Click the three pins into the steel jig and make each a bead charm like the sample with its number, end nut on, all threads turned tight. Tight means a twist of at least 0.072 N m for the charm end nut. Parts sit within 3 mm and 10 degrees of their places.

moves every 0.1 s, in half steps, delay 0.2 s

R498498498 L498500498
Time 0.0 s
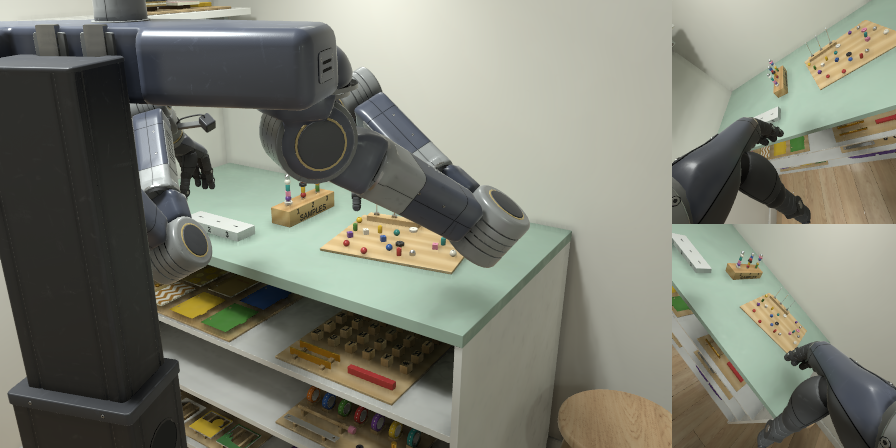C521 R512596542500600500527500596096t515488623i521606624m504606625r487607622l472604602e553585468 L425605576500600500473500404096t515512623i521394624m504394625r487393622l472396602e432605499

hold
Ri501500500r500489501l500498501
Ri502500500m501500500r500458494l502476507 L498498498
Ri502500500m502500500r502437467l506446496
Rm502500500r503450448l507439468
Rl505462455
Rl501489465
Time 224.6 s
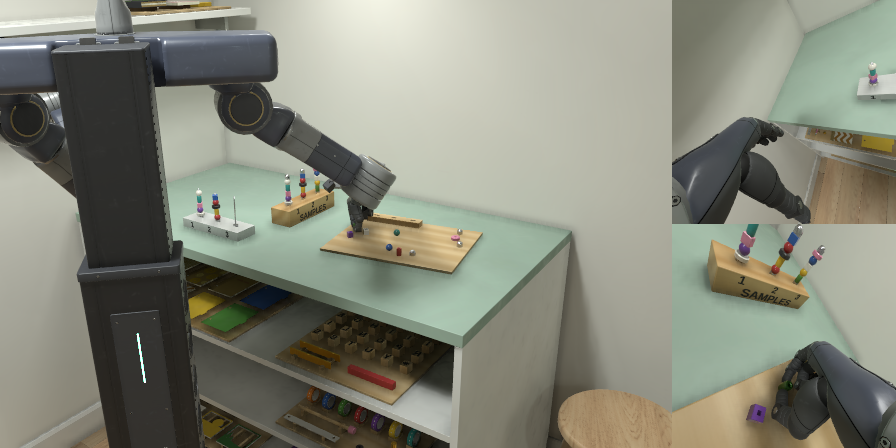C521 R510668677500600503483497598002t518534606i518558608m507544569r490540562l479539555e515600574 L340615648500600500518500402096t515512623i521394624m504394625r487393622l472396602e380615582

R498478498
R493458497i501496498m500501498r500501498l500501499
R481448497e516476498
R465448499
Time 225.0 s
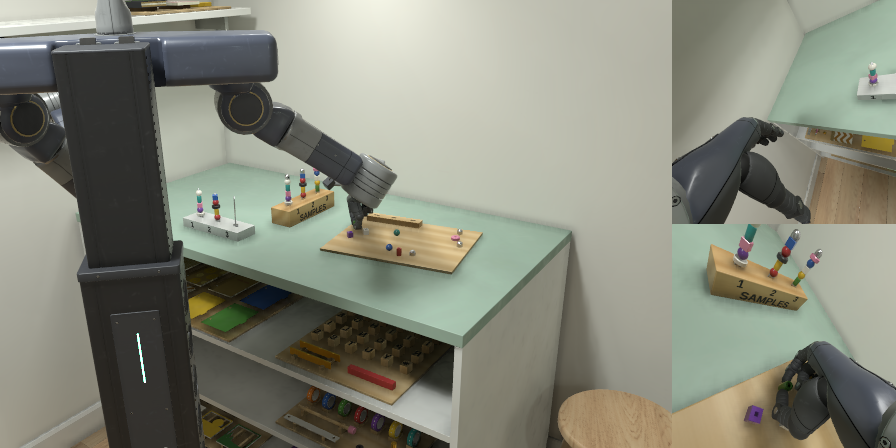C521 R510665677500600503483497598002t518534606i518557608m507544566r490540559l479540553e515600574 L340615648500600500518500402096t515512623i521394624m504394625r487393622l472396602e380615582

R443458498r499501499
R423466499
R411470499
R403470498e493504523
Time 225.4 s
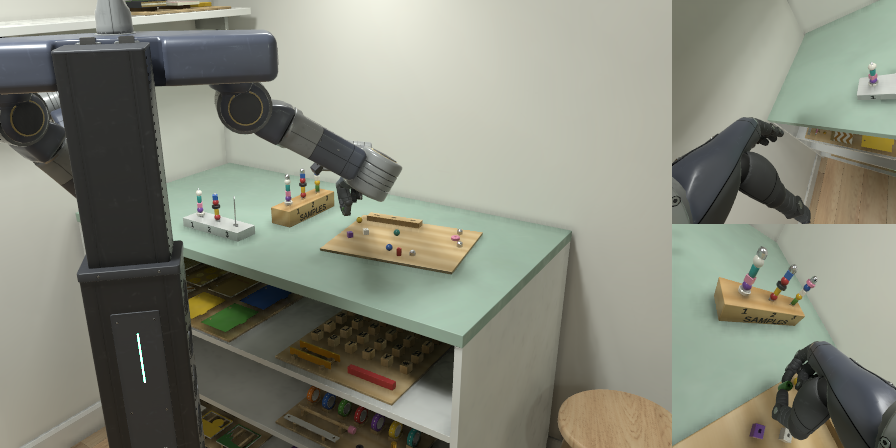C521 R500655677500600503483497599002t518534606i519557608m507545565r490541558l479541553e518596573 L340615648500600500518500402096t515512623i521394624m504394625r487393622l472396602e380615582

R399470499e492504529
R399470499e487508536
R401470499e482510541
R401470499500502500500e479510548
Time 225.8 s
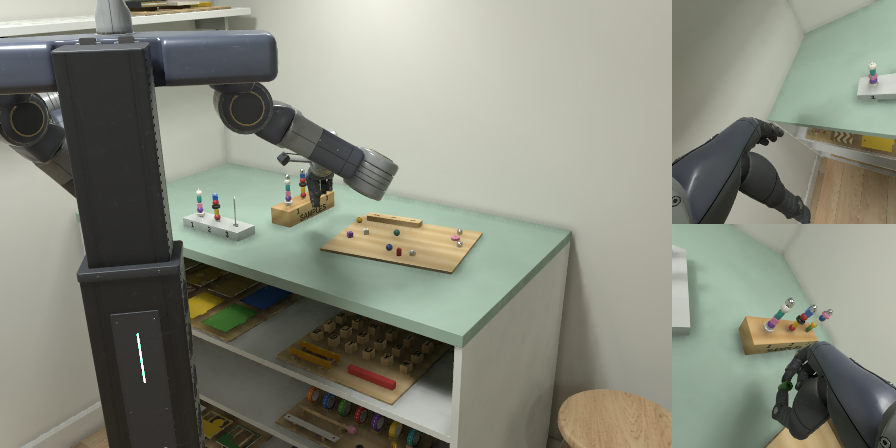C521 R479649677500600503483497598002t518534606i519557608m507545565r490541558l478541553e516597577 L340615648500600500518500402096t515512623i521394624m504394625r487393622l472396602e380615582

R399470499e474508554
R399470499e470506557
R401470499e467504562
R403472498e463502564
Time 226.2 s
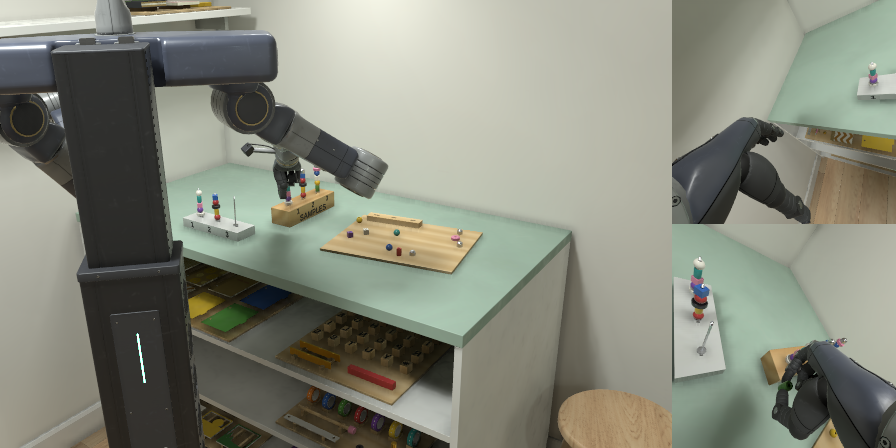C521 R457642678500600503484497599002t518534606i519557608m507545565r490541558l478541553e512599587 L340615648500600500518500402096t515512623i521394624m504394625r487393622l472396602e380615582

R413480499e462498558
R427488499e463498548
R445498498e469502535
R461504498e477504524
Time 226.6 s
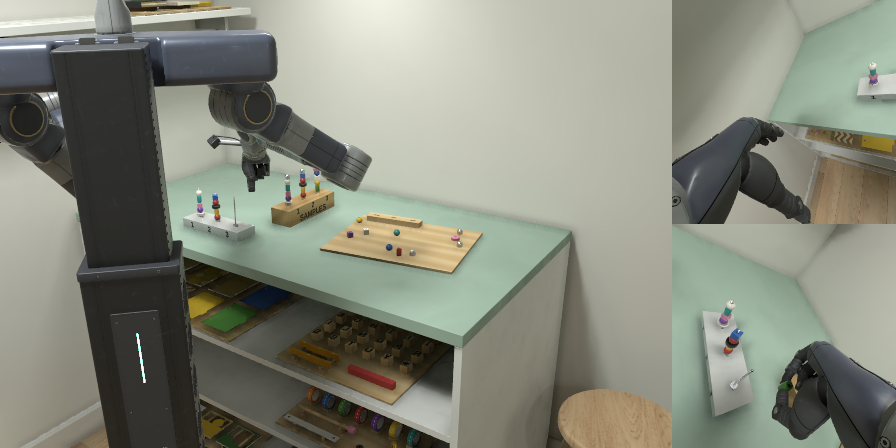C521 R437637678500600503484497599002t518534606i519557608m507545565r490541558l478541553e504599600 L340615648500600500518500402096t515512623i521394624m504394625r487393622l472396602e380615582

R479504497
R493500497
hold
R500498498
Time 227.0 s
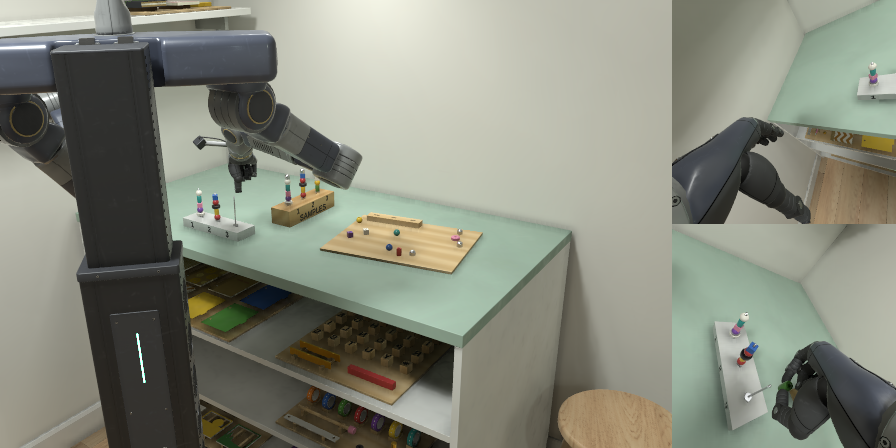C521 R430638678500600503484497599002t518534606i519557608m507545565r490541558l478541553e499600606 L340615648500600500518500402096t515512623i521394624m504394625r487393622l472396602e380615582

R498498498
R491500497
R485504496
R483508496
R486510498
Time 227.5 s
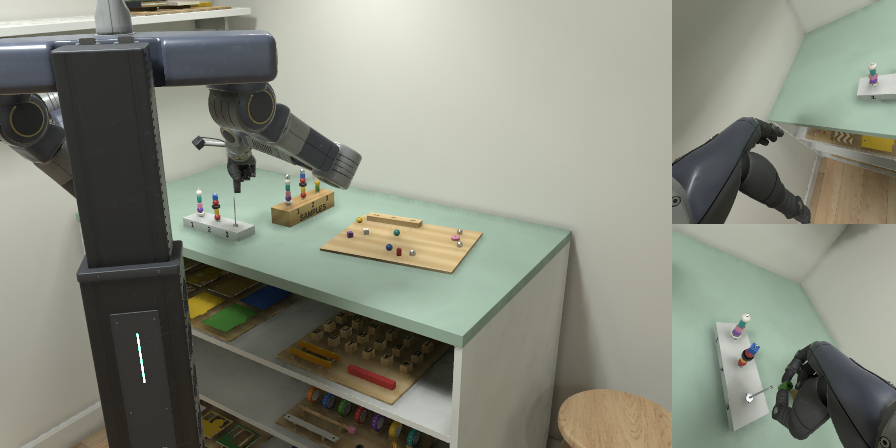C521 R429638678500600503484497599002t518534606i519557608m507545565r490541558l478541553e498600606 L340615648500600500518500402096t515512623i521394624m504394625r487393622l472396602e380615582

R491510497
R497510496
R500510498
R500508498
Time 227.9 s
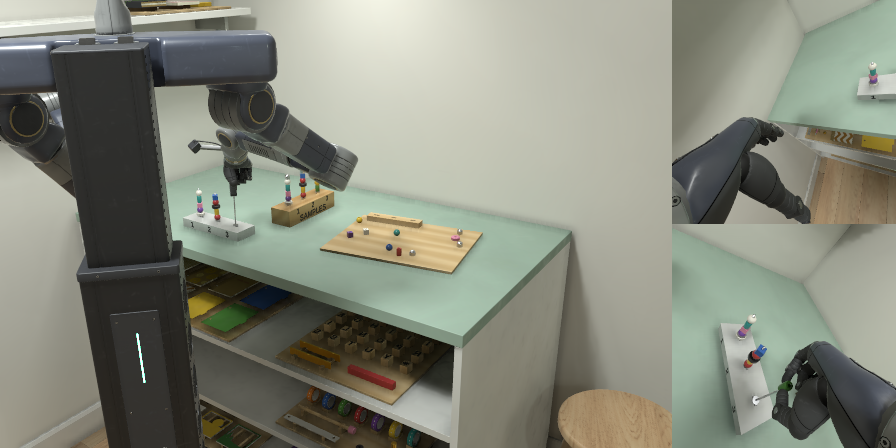C521 R426641677500600503484497599002t518534606i519557608m507545565r490541558l478541553e497601607 L340615648500600500518500402096t515512623i521394624m504394625r487393622l472396602e380615582

R500504498
hold
hold
hold
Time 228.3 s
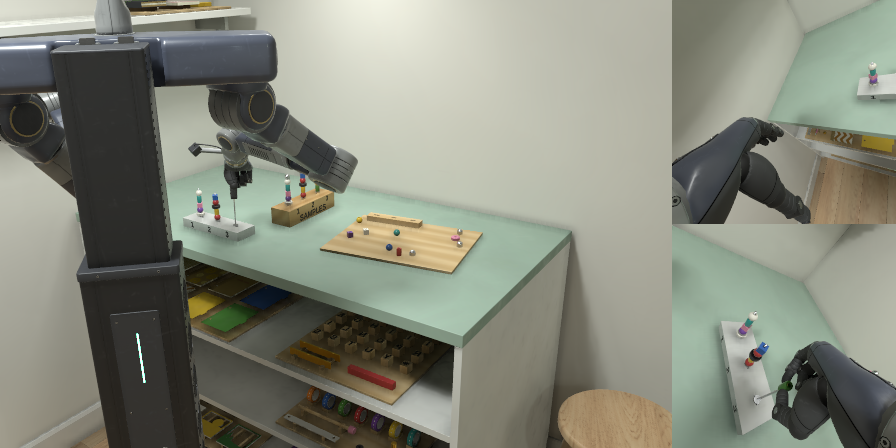C521 R426642678500600503484497599002t518534606i519557608m507545565r490541558l478541553e496602606 L340615648500600500518500402096t515512623i521394624m504394625r487393622l472396602e380615582

R497510496
R497526494
R497540494
R498546498e495512491
R500550498e495512491
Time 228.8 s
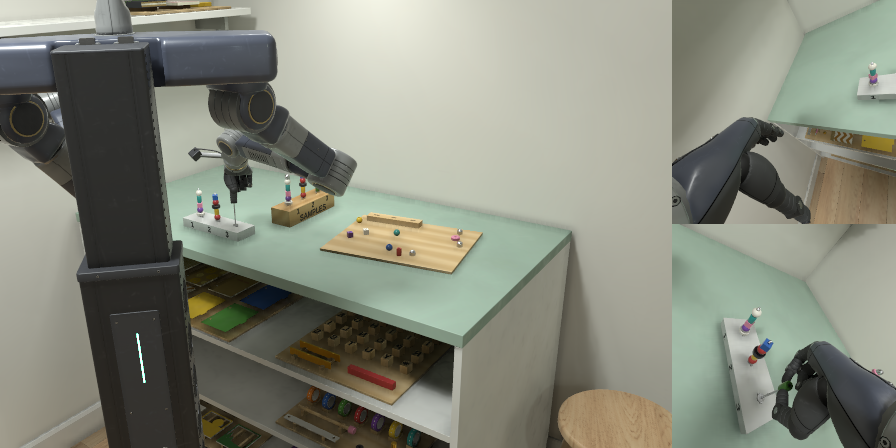C521 R426647677500600503484497599002t518534606i519557608m507545565r490541558l478541553e496604605 L340615648500600500518500402096t515512623i521394624m504394625r487393622l472396602e380615582

R500550498t502504499r500501500e492516489
R500542498e490514489
R500528498t501503499i500497498e493510493
R499514496t499501499i500499499e496504499
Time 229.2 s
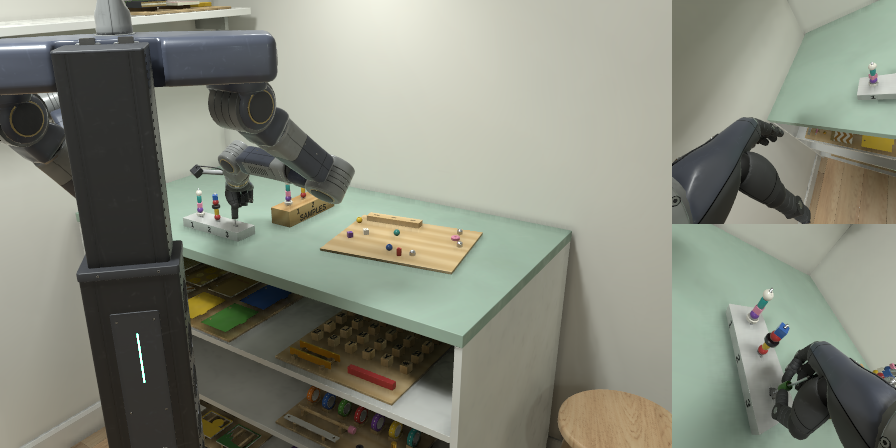C521 R426658677500600503484497599002t518534607i519557608m507545565r490542558l478541553e494607602 L340615648500600500518500402096t515512623i521394624m504394625r487393622l472396602e380615582

Rt499499500i500501500r500499500
Rt499498500i500502500
Rt500496500i500503500
Rt500495501i500504500
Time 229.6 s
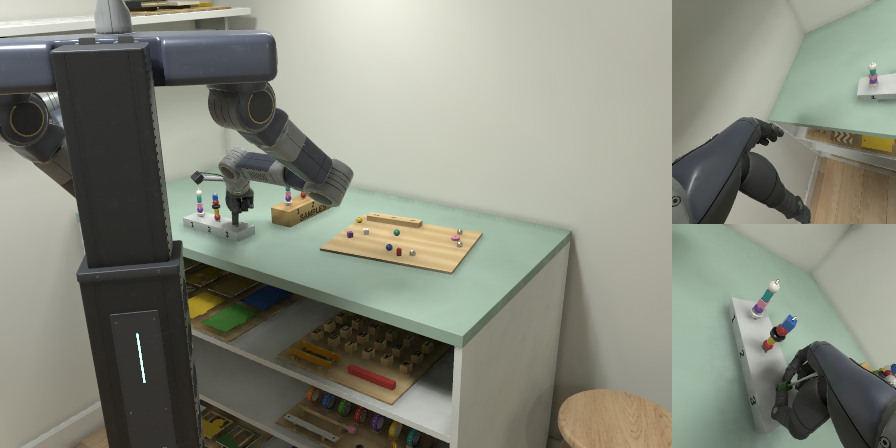C521 R426661677500600503484497599004t518533607i518559608m507545565r490542558l478541553e494608601 L340615648500600500518500402096t515512623i521394624m504394625r487393622l472396602e380615581

Rt499497500i499506500m500499504r500500502l500500502
Rm500500506
Rm500499507r500499506l500499505
Rm499500505
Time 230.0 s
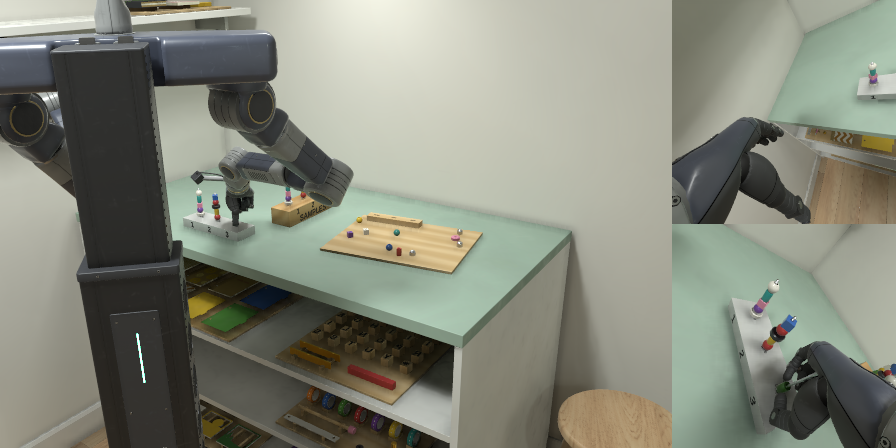C521 R426661677500600503484497599010t518528607i518563608m507544566r490541558l478541553e494608601 L340615648500600500518500402096t515512623i521394624m504394625r487393622l472396602e380615581

Rr500499505l501499504
Rm500500502r500500502
Rr500500502
Rm500500501
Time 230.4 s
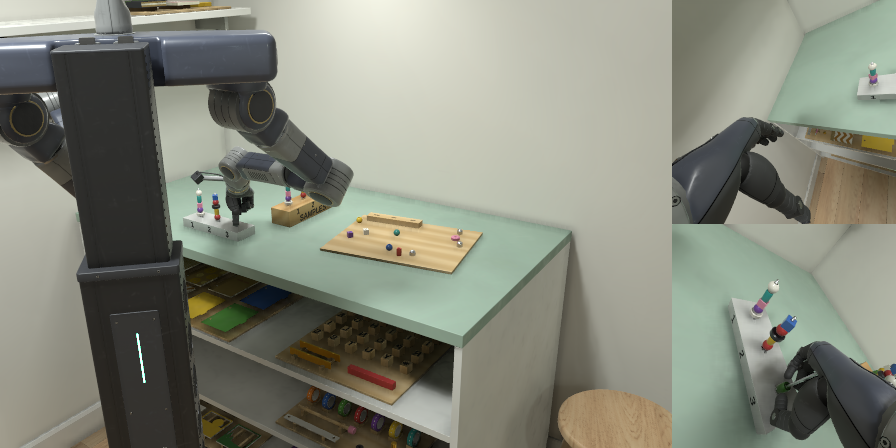C521 R426661677500600503484497599011t517528607i517566608m506544573r490540565l479539559e494608601 L340615648500600500518500402096t515512623i521394624m504394625r487393622l472396602e380615581

hold
R500496498
R498478498t501501500
R498452498
R500428498
R502412500t500497500i500502500e512468527
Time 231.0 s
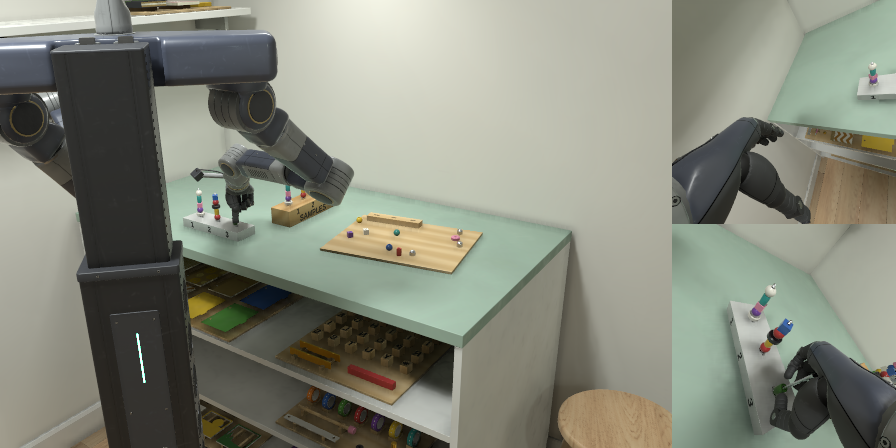C521 R426657677500600503484497599011t517529607i517566608m506543574r490540566l479539559e494608601 L340615648500600500518500402096t515512623i521394624m504394625r487393622l472396602e380615581

R510418499500502500500e514466524
R522434501500504500500e516472514
R543452506500508500500e522478499
R564464509500510500500e530482485
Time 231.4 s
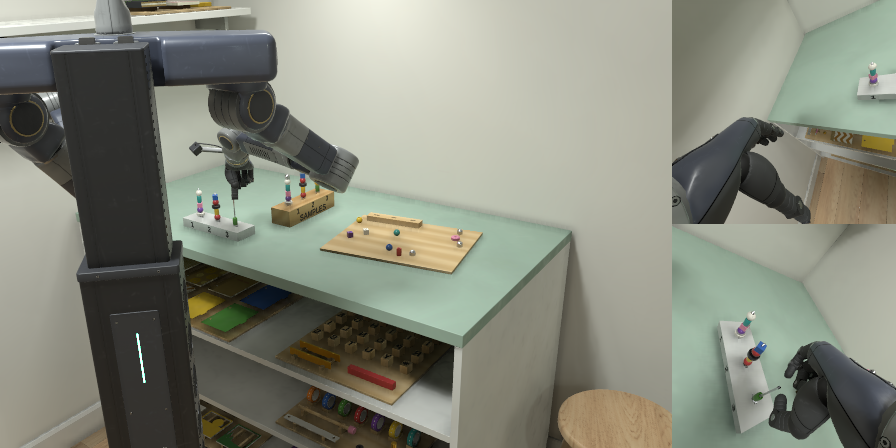C521 R428640677500600504485496599014t518526607i517568608m506543574r490540566l479539559e497602606 L340615648500600500518500402096t515512623i521394624m504394625r487393622l472396602e380615581

R587472513500512500500
R599476514500512500500
R603476515500512500500e535484466
R601480515500514500500e534482469
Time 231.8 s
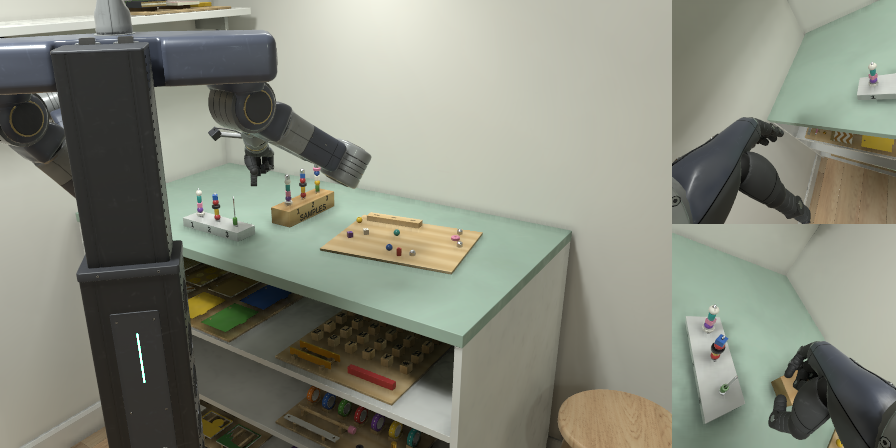C521 R444633680500600504493496600015t518526607i517568608m506543574r490540566l479539559e504598602 L340615648500600500518500402096t515512623i521394624m504394625r487393622l472396602e380615582

R595490514500512500500e526488470
R587504513500512498500e518496471
R587524513500512498500e512504470
R591540513500512500500e507510469
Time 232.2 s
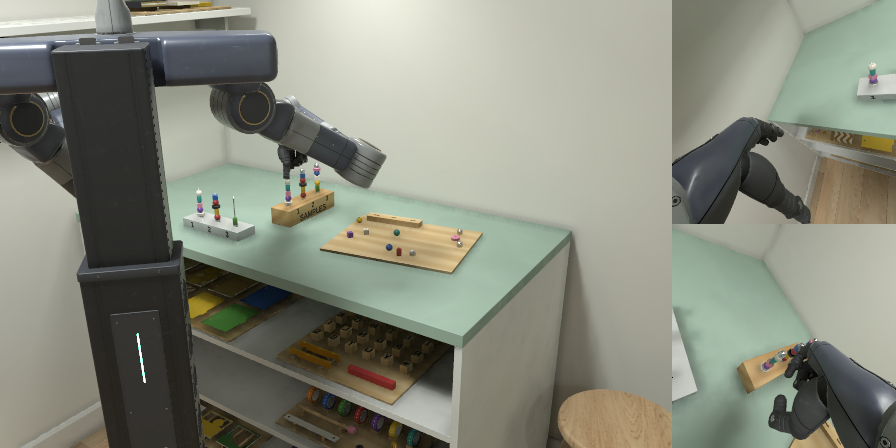C521 R466630684500600503502497600015t518526607i517568608m506543574r490540566l479539559e511595594 L340615648500600500518500402096t515512623i521394624m504394625r487393622l472396602e380615582

R593550513500514500500e504512473
R591552513502514500500e501512480
R591552513502514500500e500510484
R589552511500514500500e497508492
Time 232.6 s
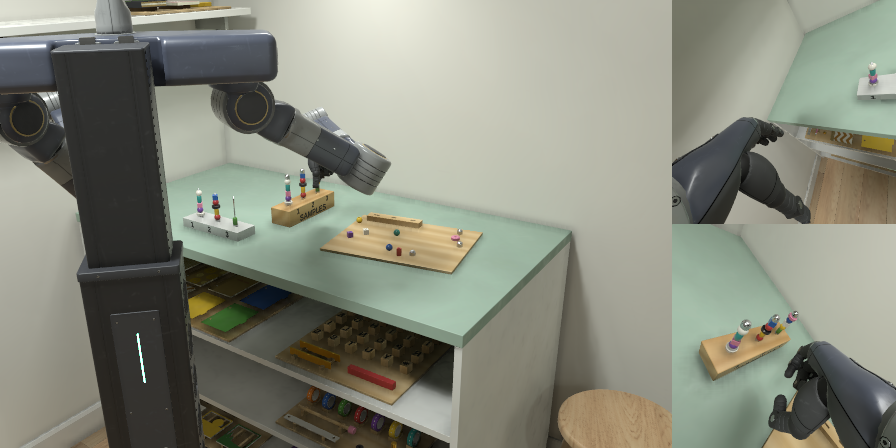C521 R487639687500600503512497599015t518526607i517568608m506543574r490540566l479539559e513597587 L340615648500600500518500402096t515512623i521394624m504394625r487393622l472396602e380615581

R587550511500512498500e496506501
R578546511502512498500e497502505
R560534507502510500500
R541520504502506500500
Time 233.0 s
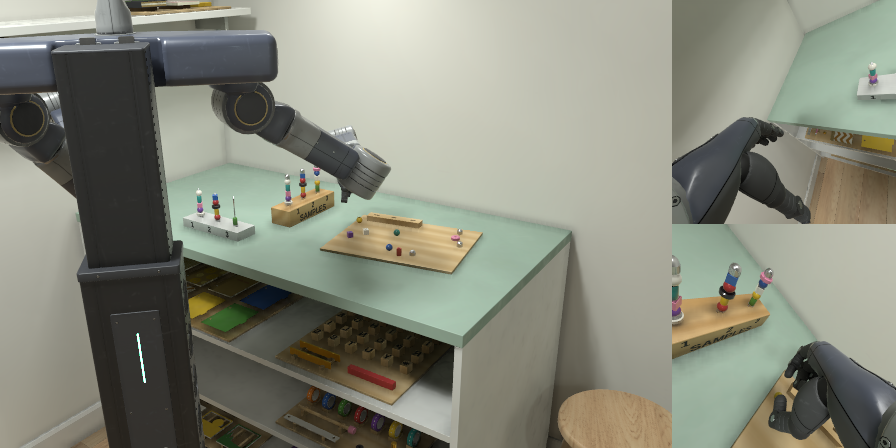C521 R507651691501600503522497598015t518526607i517568608m506543574r490540566l479539559e513599585 L340615648500600500518500402096t515512623i521394624m504394625r487393622l472396602e380615582

R518508501
hold
R498498498
hold
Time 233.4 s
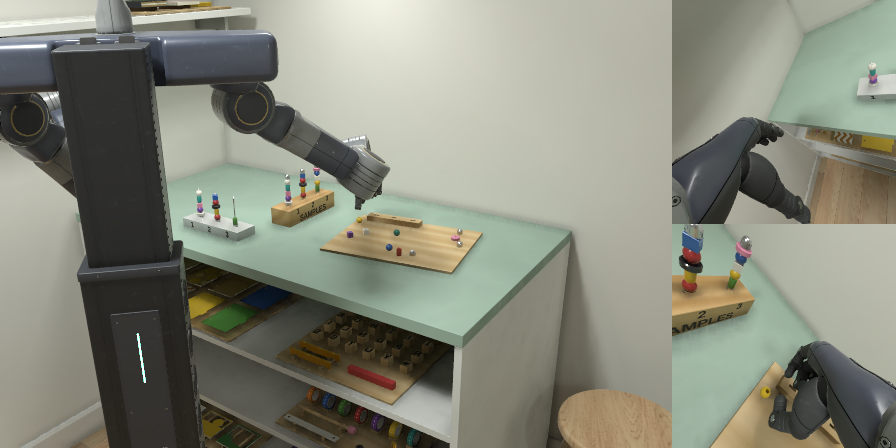C521 R515656692501600503526497597015t518526607i517568608m506543574r490540566l479539559e512599586 L340615648500600500518500402096t515512623i521394624m504394625r487393622l472396602e380615582

R498500498
R496512499
R494528499
R492540499
R494544501
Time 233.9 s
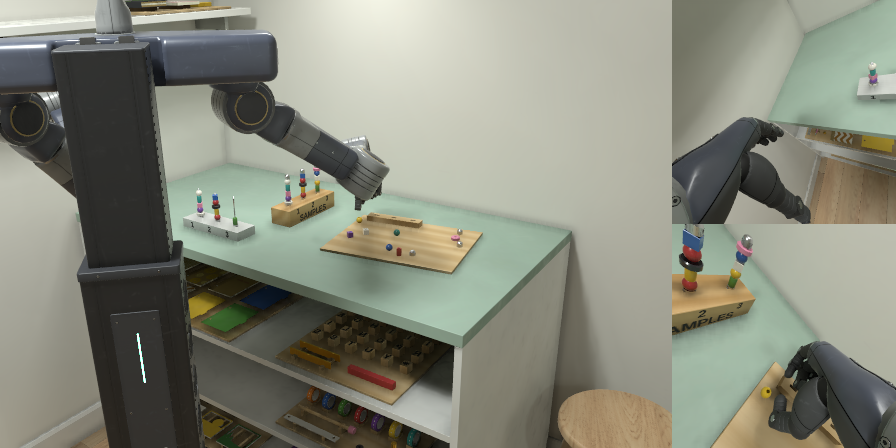C521 R514657692501600504526496597015t518526607i517568608m506543574r490540566l479539559e512599586 L340615648500600500518500402096t515512623i521394624m504394625r487393622l472396602e380615582

R498538498
R498526498
R500512498
hold
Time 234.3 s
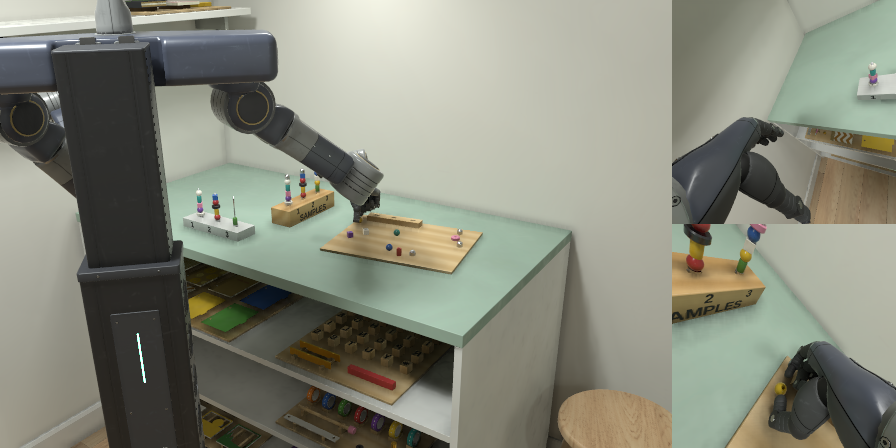C521 R513666692501600503526497597015t518526607i517568608m506543574r490540566l479539559e509603587 L340615648500600500518500402096t515512623i521394624m504394625r487393622l472396602e380615582

hold
Rt500504500i500495500
Rt500505500
Ri501494500
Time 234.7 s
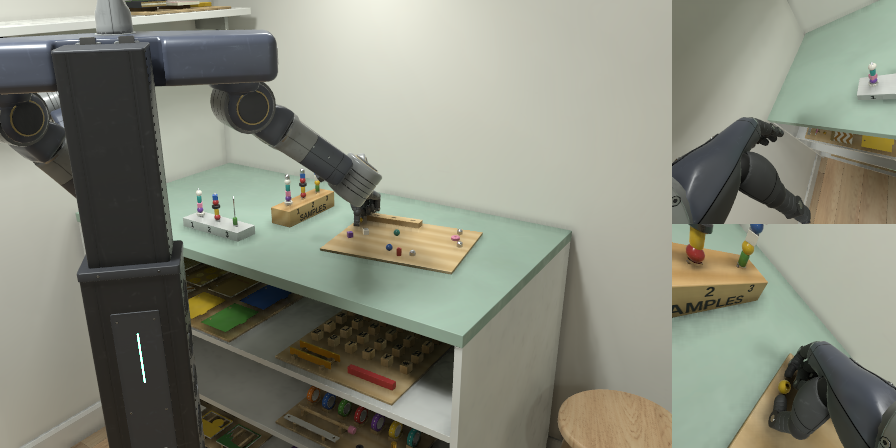C521 R514668692501600504526496597015t518526607i517568608m506543574r490540566l479539559e508603588 L340615648500600500518500402096t515512623i521394624m504394625r487393622l472396602e380615581

Ri501494500
Rt500502500i501494500
Rt500498499i500499499
Rt500501498i500498497m500500499r500500499l500500499
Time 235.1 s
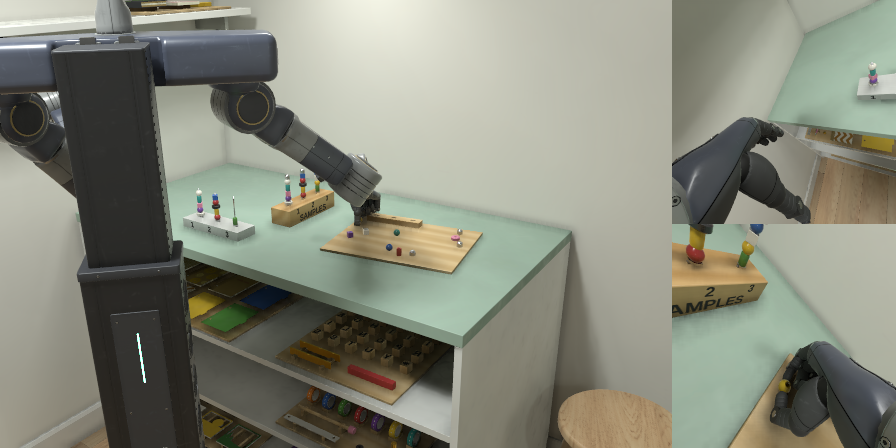C521 R514668692501600504526496597007t518531607i518561609m506543574r490540566l479539559e508603588 L340615648500600500518500402096t515512623i521394624m504394625r487393622l472396602e380615582

Rt500502498i500497497m500500497r500500497l500500497
Rt500504499
Ri500496499m500500497r500500497
Rm500500497r500500497l501501498
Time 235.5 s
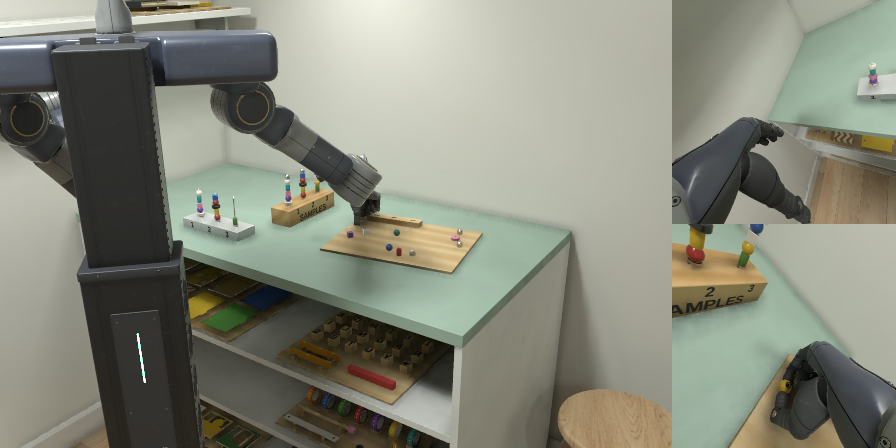C521 R514668692501600504526496597006t518531606i518560607m506544572r490540564l479539557e508603588 L340615648500600500518500402096t515512623i521394624m504394625r487393622l472396602e380615582

Ri501496499m500500497l501501498
Rm500500497r500500497l501501498
R498494498m500500497l500500498
R497478496
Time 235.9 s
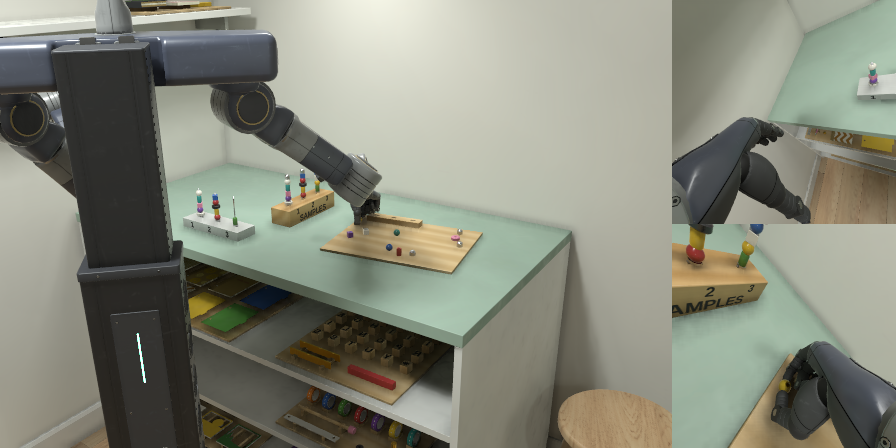C521 R514668692501600504526496597005t518532606i518560608m506544569r490540561l479540555e508603588 L340615648500600500518500402096t515512623i521394624m504394625r487393622l472396602e380615582

R495458497m500501498r500501498l500501498e514484498
R483444496500498500500e518480497
R469436493500494500500
R448438488500490500500m500500499r500502499
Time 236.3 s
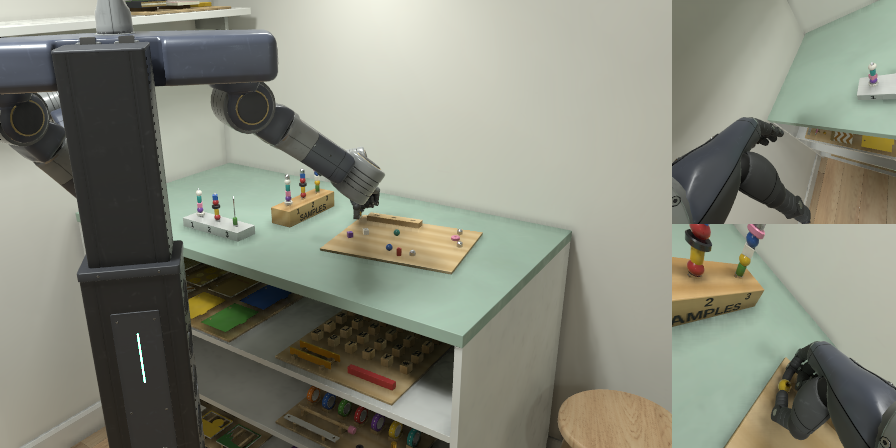C521 R513662692501600504526496597005t518532606i518560608m506544566r490540558l479541552e510602587 L340615648500600500518500402096t515512623i521394624m504394625r487393622l472396602e380615581

R431442486500488500500
R421444485498488500500e507490505
R417442486498488500500e506486511
R415444484500488500500e502488514
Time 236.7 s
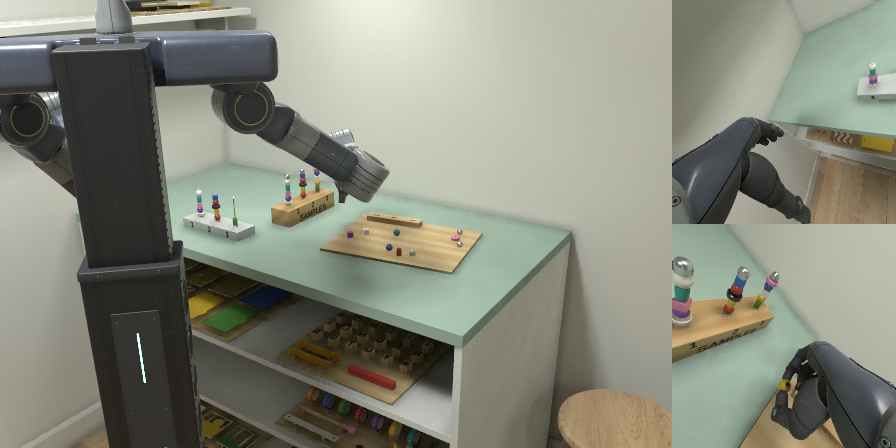C521 R500649690501600504518496598005t518532606i518560608m506544565r490542557l479541552e512600585 L340615648500600500518500402096t515512623i521394624m504394625r487393622l472396602e380615582

R415444484500488500500e501488518
R414444482500486500500e500486526
R413448483498486500500e496486531
R415458484498488500500e491488534
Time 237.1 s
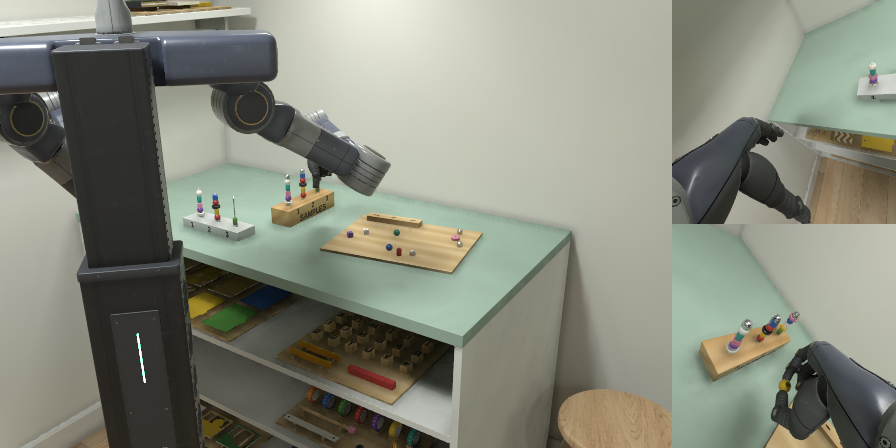C521 R482637687501600504509496600005t518532606i518560608m506544564r490542557l479541552e513597587 L340615648500600500518500402096t515512623i521394624m504394625r487393622l472396602e380615582

R415470484500488500500e487492534
R411490483500488500500e483502533
R408508481500488500500e475508534
R406520482500488500500e470514531
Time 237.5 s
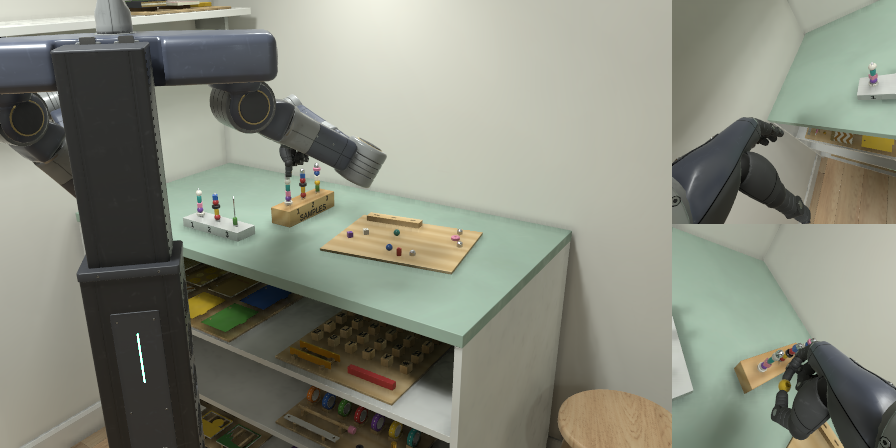C521 R463629684501600504499496600005t518532606i518560608m506544564r490542557l479541552e511595594 L340615648500600500518500402096t515512623i521394624m504394625r487393622l472396602e380615581

R406528482500488500500e466518529
R411530483500488502500e464518530
R419528484500488502500e466514527
R437520487500492500500
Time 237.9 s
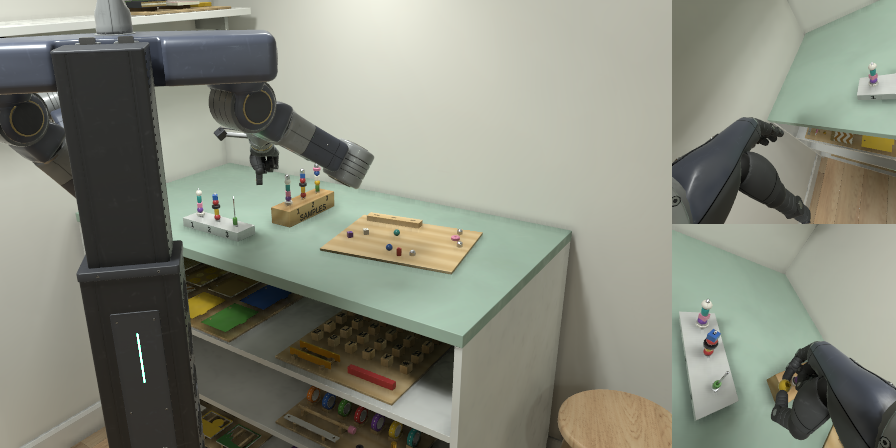C521 R442634680500600503490497599005t518532606i518560608m506544564r490542557l479541552e505598601 L340615648500600500518500402096t515512623i521394624m504394625r487393622l472396602e380615582

R458512490500494500500
R479504493
hold
hold
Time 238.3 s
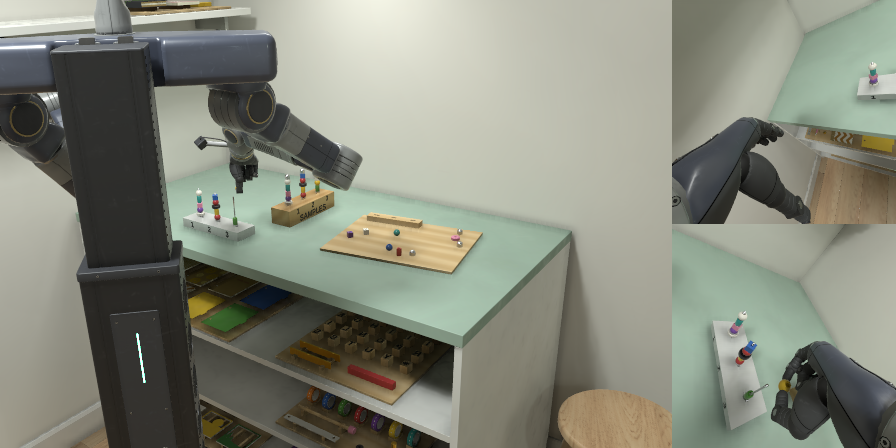C521 R430639678500600503484497599005t518532606i518560608m506544564r490542557l479541552e499600605 L340615648500600500518500402096t515512623i521394624m504394625r487393622l472396602e380615582

hold
hold
R491500497
R485502494
R485508494
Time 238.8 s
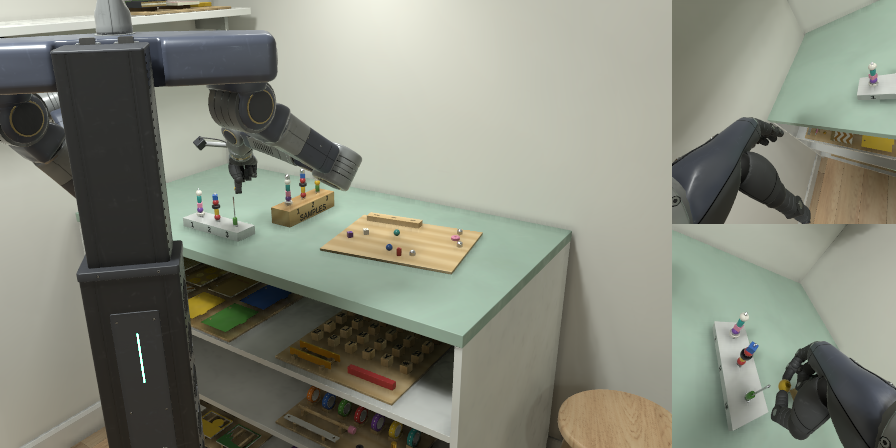C521 R430638678500600503484497599005t518532606i518560608m506544564r490542557l479541552e499601605 L340615648500600500518500402096t515512623i521394624m504394625r487393622l472396602e380615582

R487512494
R491510495
R498508498
R500510498
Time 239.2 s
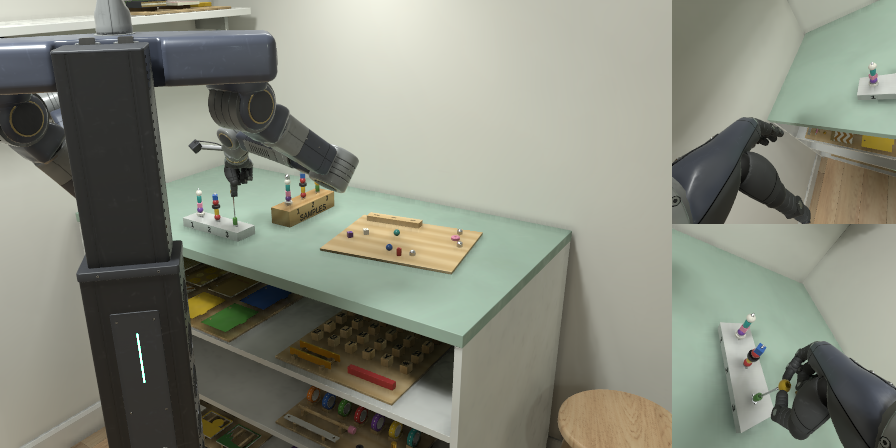C521 R427641677499600503484497599005t518532606i518560608m506544564r490542557l479541552e497602606 L340615648500600500518500402096t515512623i521394624m504394625r487393622l472396602e380615582

R500508498
R500504498
hold
hold
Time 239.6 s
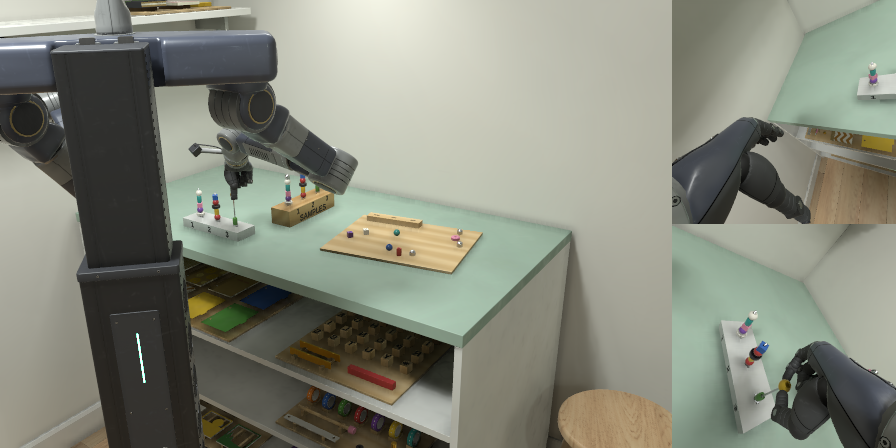C521 R427643677500600503484497599005t518532606i518560608m506544564r490542557l479541552e496603605 L340615648500600500518500402096t515512623i521394624m504394625r487393622l472396602e380615582

hold
R497512496
R497530496
R497544496e495512491
R500550498e495512491
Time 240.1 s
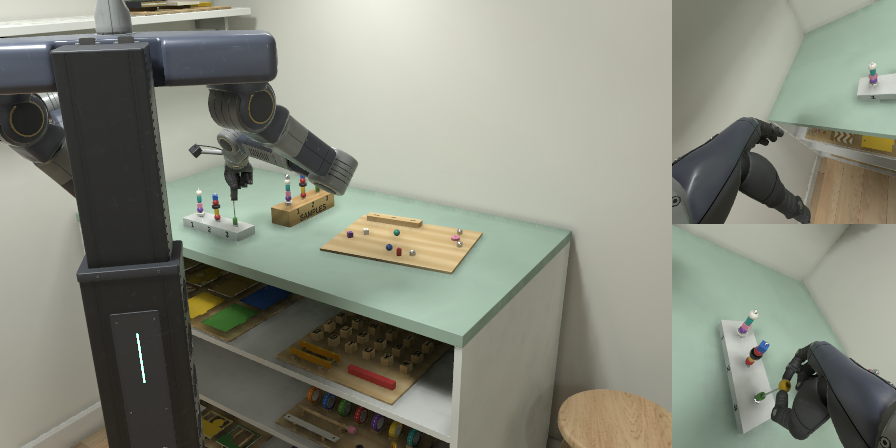C521 R427644677499600503484497599005t518532606i518560608m506544564r490542557l479541552e496604605 L340615648500600500518500402096t515512623i521394624m504394625r487393622l472396602e380615582

R500544498t501501499i500495498
R500532498i500496498
R500516498i500499500
R500504498t499499500i500501500
